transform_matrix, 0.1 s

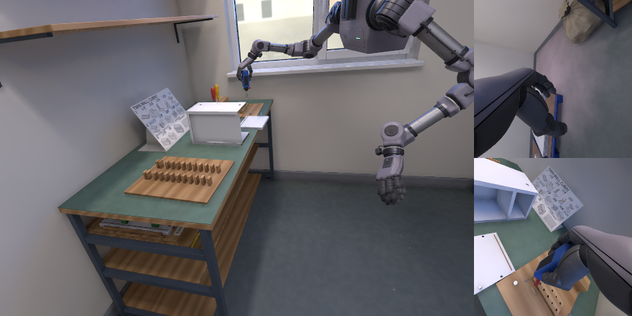R 520 -566 1056, 1 -1 -100, 99 13 0, 36, tips 15 21 124, 23 72 125, 5 72 126, -13 71 122, -32 67 110. L 108 502 816, -31 47 -83, -88 -48 6, 65, tips 15 -6 124, 24 -87 125, 5 -87 125, -14 -86 122, -36 -87 109. Base. Camera 641 1208 1417, 0 -88 -47, -99 6 -11
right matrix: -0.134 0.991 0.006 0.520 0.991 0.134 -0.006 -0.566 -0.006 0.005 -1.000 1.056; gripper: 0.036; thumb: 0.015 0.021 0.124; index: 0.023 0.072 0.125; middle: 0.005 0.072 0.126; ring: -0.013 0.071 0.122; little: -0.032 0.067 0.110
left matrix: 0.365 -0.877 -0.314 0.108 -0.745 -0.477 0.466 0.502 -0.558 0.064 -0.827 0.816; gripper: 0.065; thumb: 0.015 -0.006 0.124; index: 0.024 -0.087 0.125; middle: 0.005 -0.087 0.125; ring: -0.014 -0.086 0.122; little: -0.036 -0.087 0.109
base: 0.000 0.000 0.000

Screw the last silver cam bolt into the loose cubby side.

right matrix: -0.296 0.955 0.006 0.517 0.955 0.296 -0.005 -0.512 -0.006 0.005 -1.000 1.057; gripper: 0.021; thumb: 0.019 0.060 0.109; index: 0.022 0.051 0.119; middle: 0.005 0.060 0.122; ring: -0.013 0.063 0.120
left matrix: 0.365 -0.877 -0.313 0.108 -0.745 -0.477 0.466 0.502 -0.557 0.063 -0.828 0.816; thumb: 0.015 -0.007 0.124; ring: -0.014 -0.087 0.122; little: -0.037 -0.087 0.109
